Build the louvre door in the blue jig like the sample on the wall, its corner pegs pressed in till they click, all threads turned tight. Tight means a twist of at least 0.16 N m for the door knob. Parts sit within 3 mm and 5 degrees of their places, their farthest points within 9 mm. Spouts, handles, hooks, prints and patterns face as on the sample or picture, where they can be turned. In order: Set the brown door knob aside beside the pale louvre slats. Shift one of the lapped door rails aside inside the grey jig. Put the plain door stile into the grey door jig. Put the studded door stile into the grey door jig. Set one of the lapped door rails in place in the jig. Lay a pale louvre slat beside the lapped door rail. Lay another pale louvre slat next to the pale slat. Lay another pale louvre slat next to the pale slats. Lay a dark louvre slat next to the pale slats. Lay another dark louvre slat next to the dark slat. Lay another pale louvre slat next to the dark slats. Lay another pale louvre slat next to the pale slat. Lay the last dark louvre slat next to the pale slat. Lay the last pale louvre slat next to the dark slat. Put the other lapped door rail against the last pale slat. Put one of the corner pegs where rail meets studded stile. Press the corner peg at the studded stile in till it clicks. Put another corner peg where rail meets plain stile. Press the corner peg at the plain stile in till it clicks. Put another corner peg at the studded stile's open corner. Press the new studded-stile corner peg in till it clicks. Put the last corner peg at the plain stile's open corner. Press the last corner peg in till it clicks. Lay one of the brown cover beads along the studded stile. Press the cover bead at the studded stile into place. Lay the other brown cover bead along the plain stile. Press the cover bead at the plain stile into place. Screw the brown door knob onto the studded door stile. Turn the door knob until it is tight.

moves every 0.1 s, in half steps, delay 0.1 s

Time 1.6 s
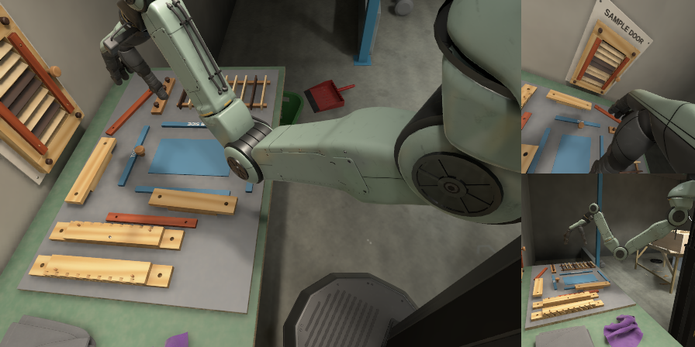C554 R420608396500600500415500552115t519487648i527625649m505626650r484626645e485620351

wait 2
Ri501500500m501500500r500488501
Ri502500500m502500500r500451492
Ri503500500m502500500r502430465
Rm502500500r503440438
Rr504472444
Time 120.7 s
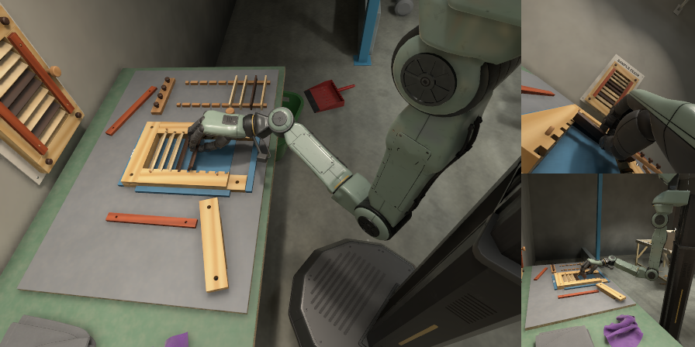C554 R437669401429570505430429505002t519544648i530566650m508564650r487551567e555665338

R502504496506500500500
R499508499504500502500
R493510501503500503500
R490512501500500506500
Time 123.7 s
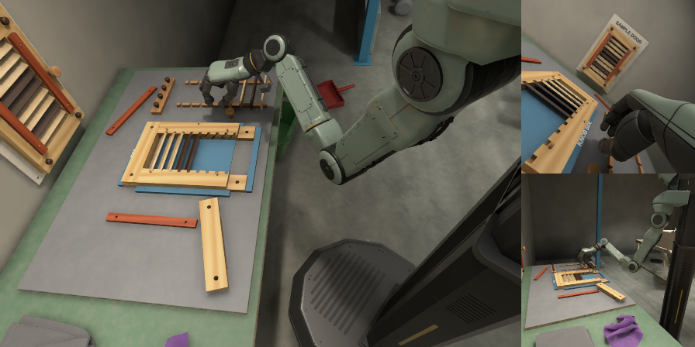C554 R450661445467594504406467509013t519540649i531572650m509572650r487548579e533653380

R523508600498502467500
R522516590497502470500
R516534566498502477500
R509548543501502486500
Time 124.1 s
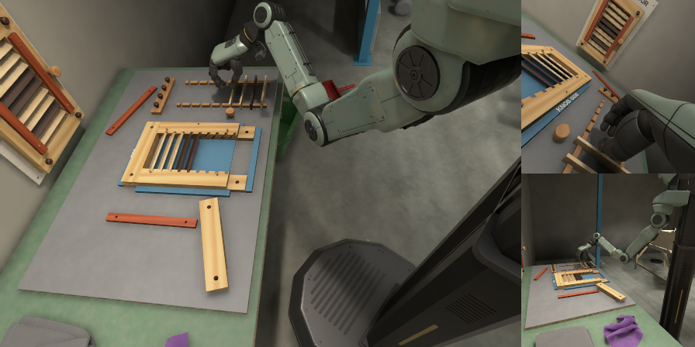C554 R457664467490600500401490510013t519540649i531572650m509572650r487549579e527641397

R503552519502502493500
R501546504
R499528499
hold
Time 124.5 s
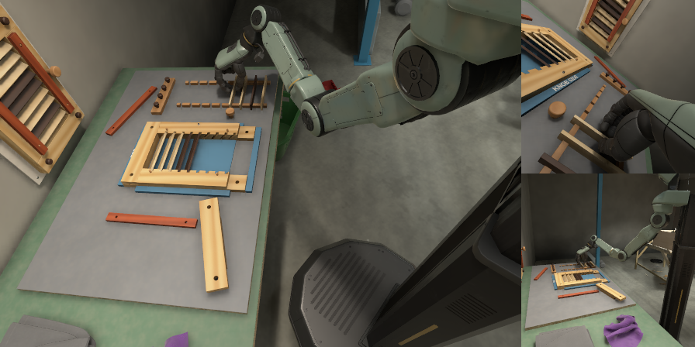C554 R458675470495600500401495511013t519540649i531572650m509572650r487549579e527641397

hold
hold
Rt501504500i500497501m500495500
Rt501506500i500496501m500494500
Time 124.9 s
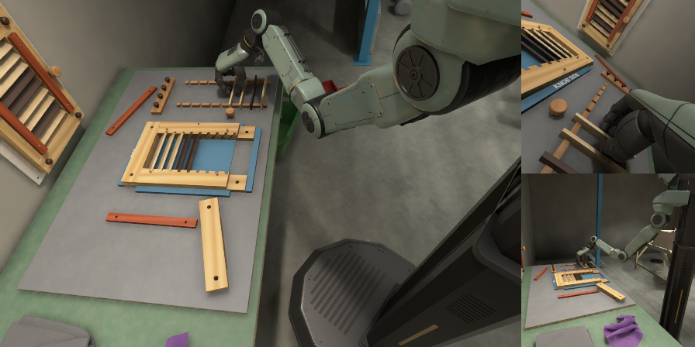C554 R458675470495600501401495511013t519540649i531572650m509572650r487549579e527641396

R500502500i500495500m500494500
Rt500505499i500493499m500494499
Rt500501499i500498499m499498499
Rt500505498i500497499m499497498r500500499
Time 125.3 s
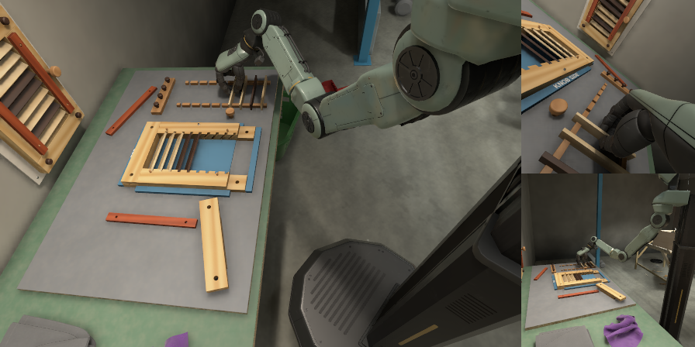C554 R458675470495600501401495511003t520544649i531566650m509566651r487549579e527641396

Rt501510497i499497499m499496498r500500496
Rt501512497i499496499m500495498
R500486500t501511497r500500496
R500462500i499495498r500500497
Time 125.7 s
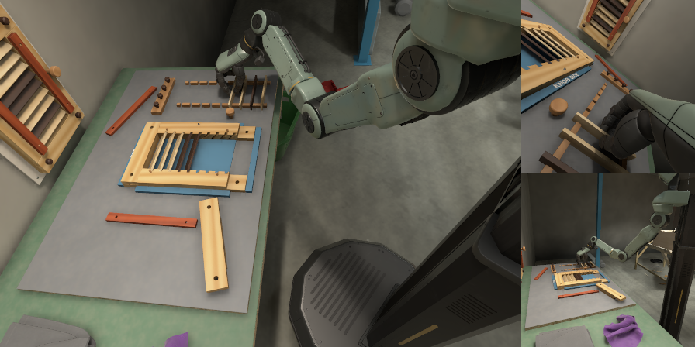C554 R458675470495600501401495511002t520545649i531566650m508566650r487549576e527641397

R497442484500500506500r500500497
R493434453501500513500r500500497
R489446421500500521500r500501497
R486470400500500530500
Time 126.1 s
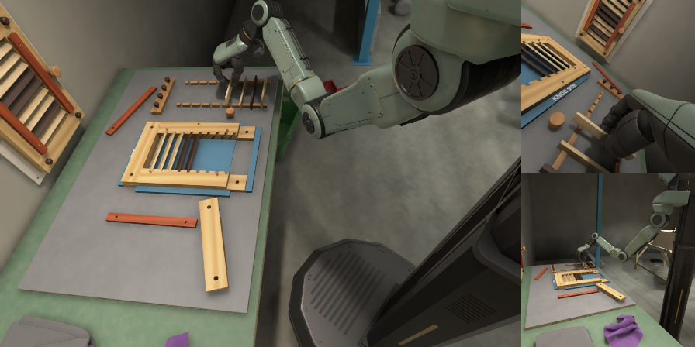C554 R456662464488599502401488511002t520546649i531566650m509566650r487549572e529645392

R483490389501500534500r500501497
R483498386501500534500
R482498384500500535500
R482500384500500535500r500501498
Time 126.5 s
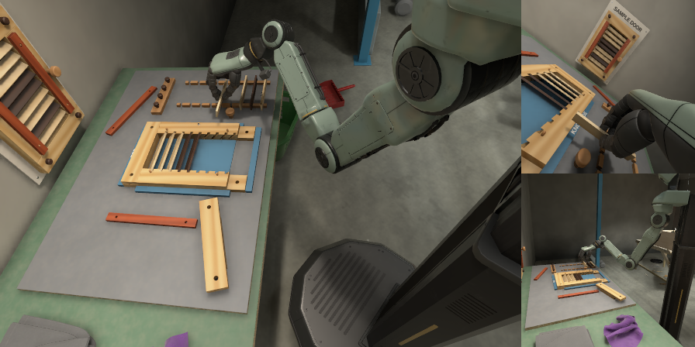C554 R452659440464593503407464511002t520546649i531566650m509566650r487550569e538658369

R483502386500500535500
R481502386500500535500
R481510388501500534500
R482522393500500533500
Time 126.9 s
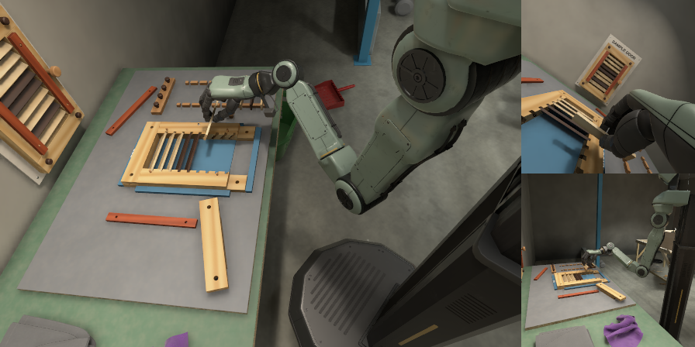C554 R447659415441581504420441511002t520546649i531566650m509566650r487551567e550664345

R487536417500500527500
R494546454501500516500
R498538483
R499520496
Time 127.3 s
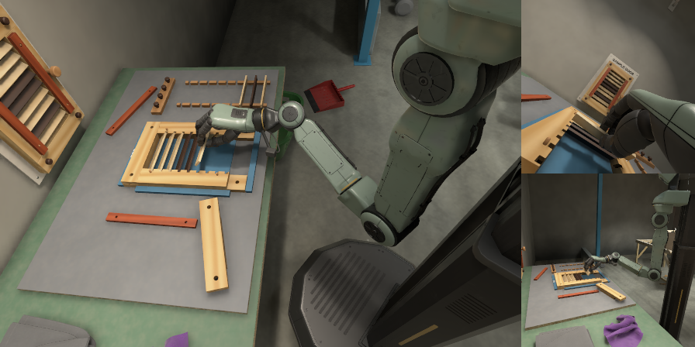C554 R444666400430571505430430511002t520545649i531566650m509566650r487551567e558664333

hold
hold
hold
R501508501501500501500
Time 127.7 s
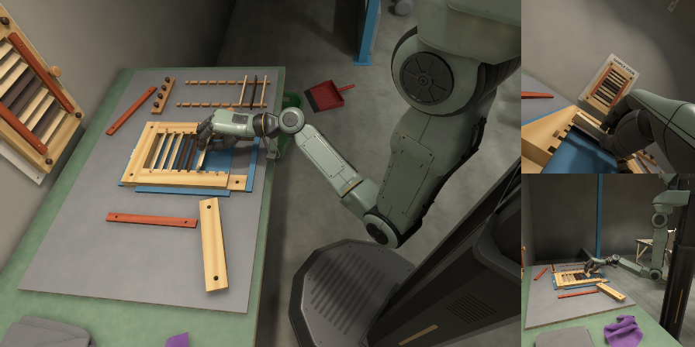C554 R444667400430571505430430511002t520546649i531566650m509566650r487551567e558664333

R500514503503500503500
hold
R500502503
R501502501503500500500
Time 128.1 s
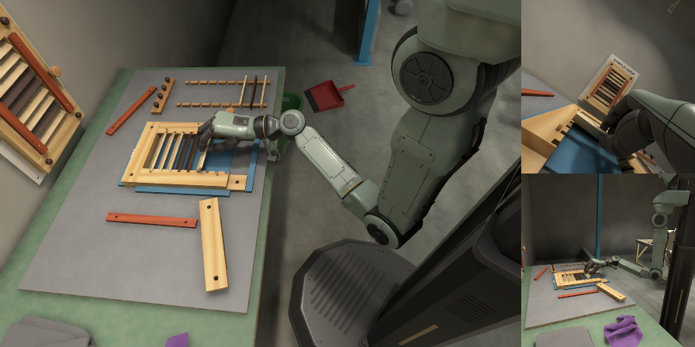C554 R444669400429570506431429510002t520546649i531566650m509566650r487551567e559664332

R500506500506500500500
R500506497507500499500
R500506497
R499506499503500500500
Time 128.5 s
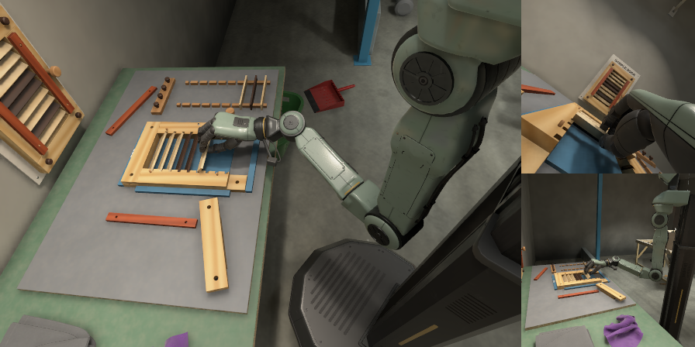C554 R444670400429570508431428507002t520546649i531566650m509566650r487551567e559664332

R494510500501500504500
R490512501501500507500
R487514501501500507500
R486514502501500504500
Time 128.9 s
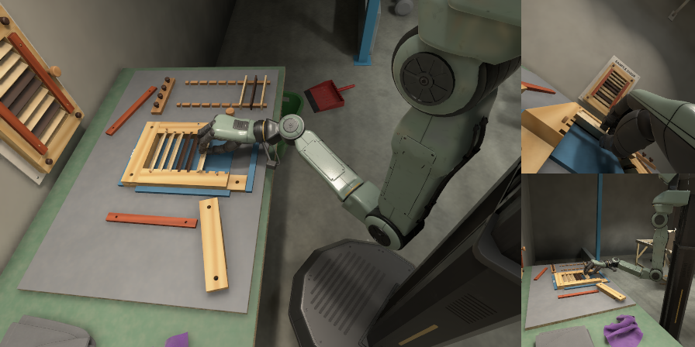C554 R442672400426567509433426507002t520546649i531566650m509566650r487551567e559664332

R487512501
R492506500
R497502500
hold
